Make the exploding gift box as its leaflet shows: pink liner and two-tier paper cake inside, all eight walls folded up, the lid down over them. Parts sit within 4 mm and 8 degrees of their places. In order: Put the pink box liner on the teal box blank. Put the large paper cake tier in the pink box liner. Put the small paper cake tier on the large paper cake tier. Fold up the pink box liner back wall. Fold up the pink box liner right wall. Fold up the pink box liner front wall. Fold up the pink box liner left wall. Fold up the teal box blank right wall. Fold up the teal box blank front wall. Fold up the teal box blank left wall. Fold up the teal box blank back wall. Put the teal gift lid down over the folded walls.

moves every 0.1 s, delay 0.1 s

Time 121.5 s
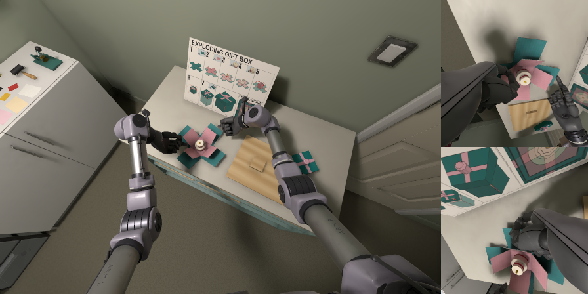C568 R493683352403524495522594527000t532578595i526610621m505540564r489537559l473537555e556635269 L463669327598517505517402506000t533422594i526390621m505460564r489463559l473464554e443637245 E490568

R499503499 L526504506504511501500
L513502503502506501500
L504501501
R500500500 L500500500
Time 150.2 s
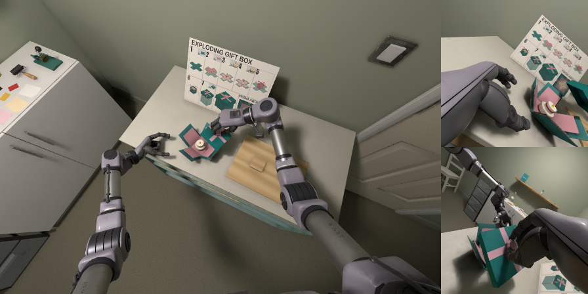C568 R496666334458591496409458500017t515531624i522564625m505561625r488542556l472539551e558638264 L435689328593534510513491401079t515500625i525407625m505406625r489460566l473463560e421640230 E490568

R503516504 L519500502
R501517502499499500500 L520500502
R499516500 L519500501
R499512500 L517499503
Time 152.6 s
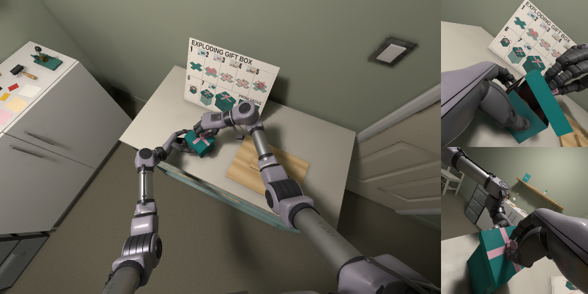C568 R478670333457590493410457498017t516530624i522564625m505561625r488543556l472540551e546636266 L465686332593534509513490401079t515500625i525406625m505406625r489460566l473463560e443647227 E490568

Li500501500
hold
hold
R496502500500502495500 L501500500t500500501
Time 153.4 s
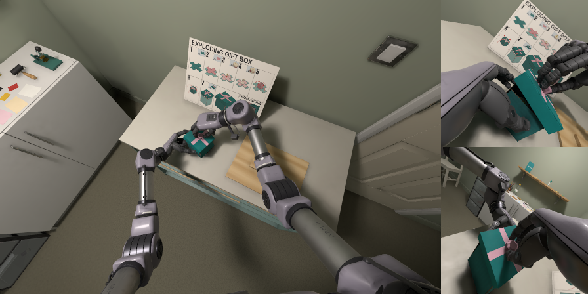C568 R476672333469595495405469502017t514530624i522564625m505561625r488543556l472540551e543635266 L466686331593534509513490401082t515502624i525406625m505405625r489460566l473463560e443647227 E490568

R497505499501500489500 L494500499
R498504500501500490500 L489500499
R498504500501500491500 L484500498t500499500i500501500
R498504500501500492500 L477500498
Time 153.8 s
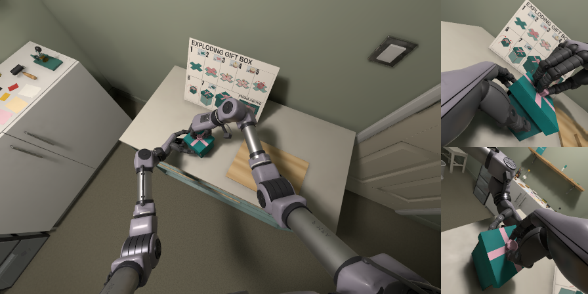C568 R475674333485599497401485502017t515530624i522564625m505562625r488543556l472540551e539634266 L463686331593534509513490401084t515503625i525404625m505404625r489460566l473463560e441647226 E490568

R498504500501500493500 L471500497
R498503500501500494500 L466500497
R498503500500500495500 L466500497
R499503500 L471500498
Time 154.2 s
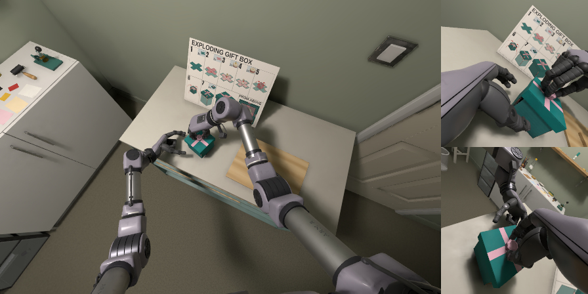C568 R474676333495600498400495502017t514530624i522564625m505562625r488543556l472540551e537633267 L452686330593534509513490401082t515502625i525405625m505404625r489460566l473463560e433645226 E490568

L480500498
R500502499 L489500498
R500502499t502515496i499490497m500493497
hold
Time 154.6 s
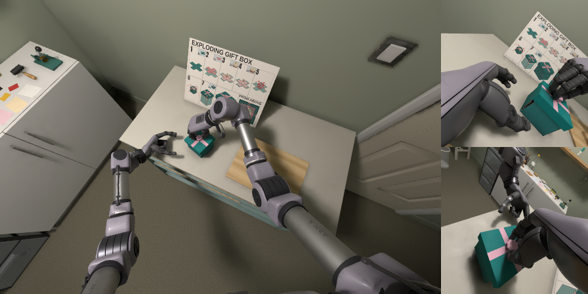C568 R474676333498600498400498502017t514530624i522564625m505562625r488543556l472540551e536632267 L443686329593534509513490401082t515502625i525405625m505404625r489460566l473463560e427643227 E490568

R500502499500500500500
hold
R500500500
hold
hold
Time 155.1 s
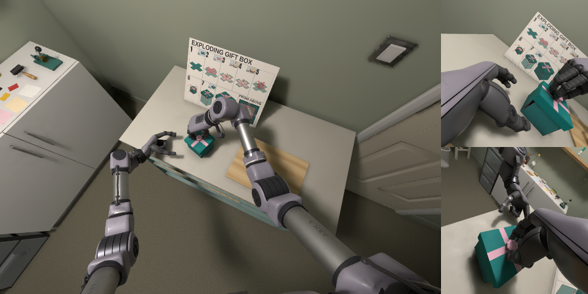C568 R474676333498600498400498502017t515530624i522564625m505561625r488543556l472540551e536632267 L443686329593534509513490401082t515502625i525405625m505404625r489460566l473463560e426643227 E490568

hold
R500501499t502513497i499492498m500494498 L497498500
R500502499t501505499i500497499m500498499 L495496500
Rt500499500i500500499m500501500 L493495500
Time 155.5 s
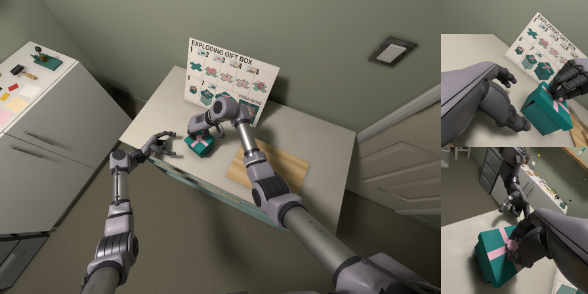C568 R474676333498600498400498502017t515531624i522564625m505562625r488543556l472540551e536632267 L442686329593534509513490401082t515502625i525405625m505404625r489460566l473463560e426643227 E490568

R500501500i500501500 L493495499
Rt500499500m500501500 L493495499
R501498499t500499500i500501500m500501500 L493495499
R501489499t500497500i500502500m500502500 L493495500
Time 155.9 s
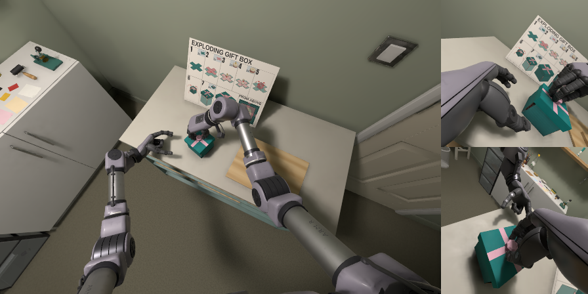C568 R474676333498600498400498502021t515529624i522566625m505563626r488543556l472540551e536632267 L440684329593534509513490401082t515502625i525405625m505404625r489460566l473463560e424643227 E490568

R502477499t500493500i501506500m500508500r500499502l500499502 L493495500
R508467495t500490500i501509500m500511500r500499505l500499504 L493494500
R518465488t500491500i501509500m500511500r500499505l501498505 L494495500
R530470479i500505500r500499505l500498505 L494495499
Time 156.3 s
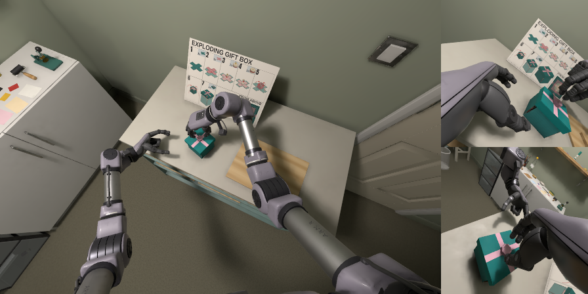C568 R476666332498600498400498502036t515521624i523573625m505572626r488542559l473539554e536633266 L437681329593534509513491401082t515502625i525405625m505404625r489460566l473463560e422642226 E490568

R537478475r500499505l500499504 L494495499
R533487478r500499505l500500503 L493495499
R523491485499499499500l500500502 L493496500
R512495492 L495496501
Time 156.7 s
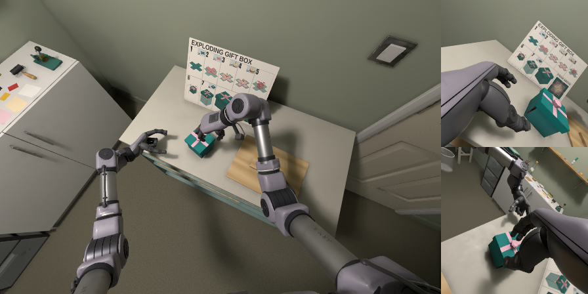C568 R490658323498600498400498502044t515517624i523576625m505576626r489540565l473538559e543639260 L434679328593534509513490401082t515502625i525405625m505404625r489460566l473463560e420642226 E490568

hold
hold
R500500500500500500500
hold
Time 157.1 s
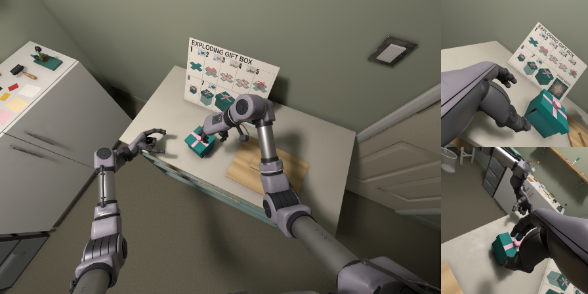C568 R492657322498600498400498502044t515517624i523576625m505577626r489540566l473537559e545640259 L433679328593534509513490401082t515502625i525405625m505404625r489460566l473463560e419641226 E490568

hold
hold
hold
hold
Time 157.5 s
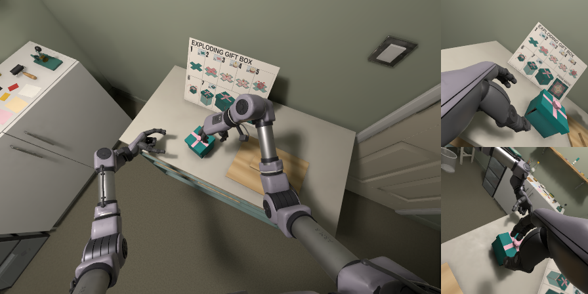C568 R492657322498600498400498502044t515517624i523576625m505577626r489540566l473537559e545640259 L433679328593534509513490401082t515502625i525405625m505404625r489460566l473463560e419641226 E490568

hold
hold
hold
hold
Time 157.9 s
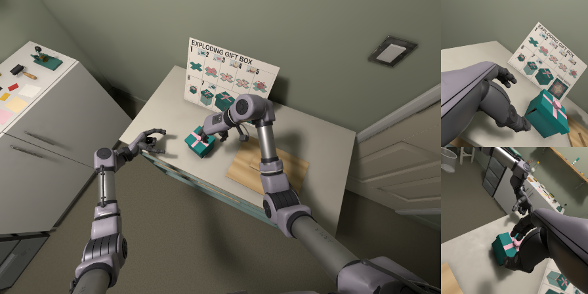C568 R492657322498600498400498502044t515517624i523576625m505577626r489540566l473537559e545640259 L433679328593534509513490401082t515502625i525405625m505404625r489460566l473463560e419641226 E490568

done
